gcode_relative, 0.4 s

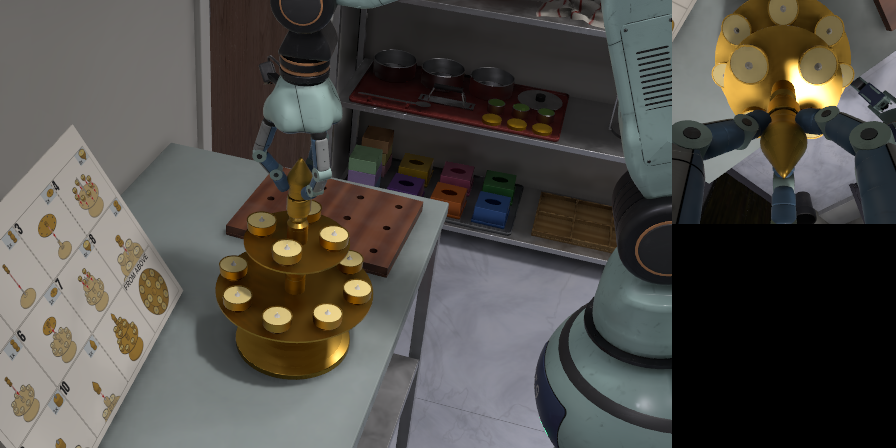R 424 -62 268, 0 0 -100, -100 -6 0, 23, tips 0 -20 146, 17 9 146, -17 10 145. Base. Camera 394 942 901, -2 -82 -57, -100 -2 6

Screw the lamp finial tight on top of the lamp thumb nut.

G91 G1 X0.2 Y0.1 Z-0.4 A0.0 B0.0 C27.8 S29.0
M100 (thumb) 0.0 -9.6 2.8
M100 (index) 12.6 4.6 4.5
M100 (middle) -9.0 7.7 3.6
